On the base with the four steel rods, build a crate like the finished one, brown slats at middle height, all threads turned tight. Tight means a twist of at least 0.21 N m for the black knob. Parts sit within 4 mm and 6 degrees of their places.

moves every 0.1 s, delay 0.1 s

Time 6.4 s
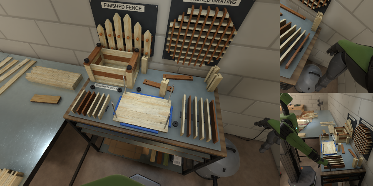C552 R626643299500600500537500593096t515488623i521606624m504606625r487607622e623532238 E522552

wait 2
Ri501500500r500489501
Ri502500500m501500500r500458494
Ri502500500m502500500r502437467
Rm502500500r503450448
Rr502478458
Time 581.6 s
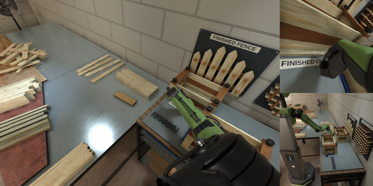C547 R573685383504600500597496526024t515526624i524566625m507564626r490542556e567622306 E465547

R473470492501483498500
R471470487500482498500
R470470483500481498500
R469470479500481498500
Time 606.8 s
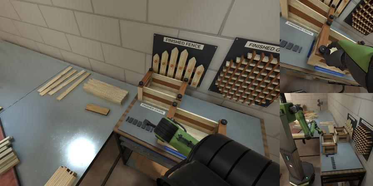C547 R534665324489599490562515577000t533578594i529614619m506540564r490538558e584628266 E465547

hold
R501500498i501498501
hold
R499500500
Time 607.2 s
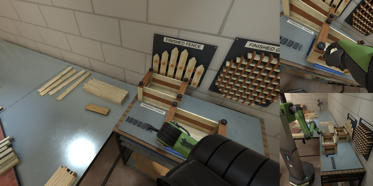C547 R535665321490599489561515578000t533578594i529610621m506540564r490538558e585626265 E465547

hold
hold
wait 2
R500501500
R500501500500500500500
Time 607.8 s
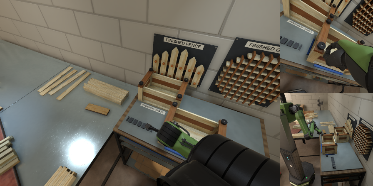C547 R534665321490599489561515578000t533578594i529610621m506540564r490538558e585627265 E465547

hold
hold
R495500496500492501500
R490500493501485502500
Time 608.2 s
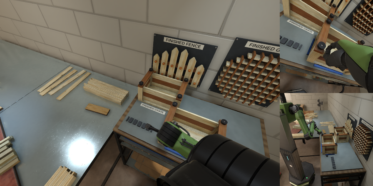C547 R534666321489599489557515581000t533578594i529610621m506540564r490538558e586626264 E465547

R489500496501486502500
R488499502501489502500
R487500509
R489500514i504503499
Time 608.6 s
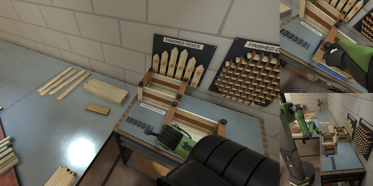C547 R529666321489599488543516589000t533578594i527605623m506540564r490538558e584627263 E465547

R493501518500503500500i503504498
R498501519500507499500
R504500517500511499500i501508497
R508500514499513498500
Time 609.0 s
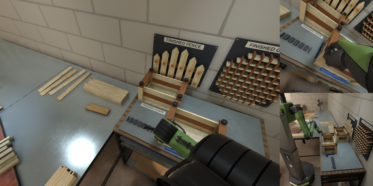C547 R528666328489599489551515585000t533578594i531606622m506540564r490538558e580630268 E465547

R510500508499513498500i499508497
R511499502499512498500
R511499495500509499500i497502499
R509499489500504499500i497501500
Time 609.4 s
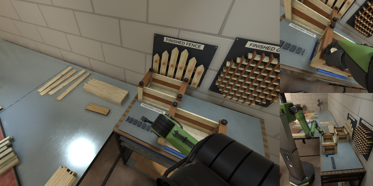C547 R532666329489599490564515575000t533578594i530614619m506540564r490538558e579630270 E465547

R506499486500499500500i498498501
R504500485500497500500
R504500486500496500500i500496502
R503500489500497500500i500497501
